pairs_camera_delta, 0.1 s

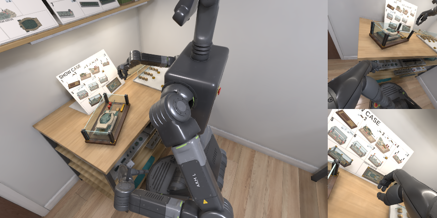R -288 -223 1167, -9 67 74, -83 -46 32, 7, tips 15 36 125, 24 57 125, 6 58 125, -10 40 66, -21 39 59. L -131 281 784, 48 7 88, 86 18 -48, 96, tips 15 12 123, 21 -106 124, 4 -106 125, -13 -107 122, -28 -104 102. Base. Camera 804, 1 -71 -70

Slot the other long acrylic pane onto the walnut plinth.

R: position x=+18 y=-26 z=+27 rotation rx=+0.0 ry=-0.4 rz=-0.3 grip=+1 thumb thumb_x=+0 thumb_y=+0 thumb_z=+0 index index_x=-1 index_y=+0 index_z=+0 middle middle_x=+0 middle_y=+0 middle_z=+0 ring ring_x=+0 ring_y=+0 ring_z=+0 little little_x=+0 little_y=+0 little_z=+0 | L: position x=+0 y=+0 z=+0
